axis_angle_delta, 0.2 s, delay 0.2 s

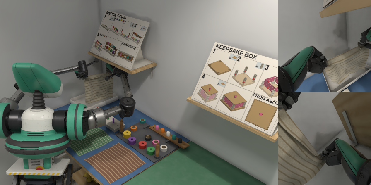R 773 -301 251, 70 23 -68, 51 51 69, 0, tips 14 42 124, 22 48 125, 4 51 125, -12 47 122, -27 49 109. L 643 -159 261, 38 -15 -91, -80 -55 -24, 0, tips 16 -47 121, 18 -58 126, 4 -50 124, -12 -48 122, -27 -50 110. Base. Camera -1272 -533 1165, 88 0 -47, 1 -100 1

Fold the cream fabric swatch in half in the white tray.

right position: 0.0 0.0 -0.5; rotation: 0.05 1.00 -0.05 0.3; thumb: 0.5 3.2 -1.7; index: -0.3 -1.8 -1.0; middle: 0.1 -1.0 -0.5; little: 0.0 0.1 0.0
left position: 0.0 0.0 -0.6; rotation: 1.00 -0.03 -0.03 0.3; thumb: 0.4 -2.2 -1.3; index: 0.2 2.1 -0.8; middle: 0.1 0.6 -0.3; ring: 0.0 0.0 0.0; little: 0.0 0.0 0.0
base: 0.0 0.0 0.0
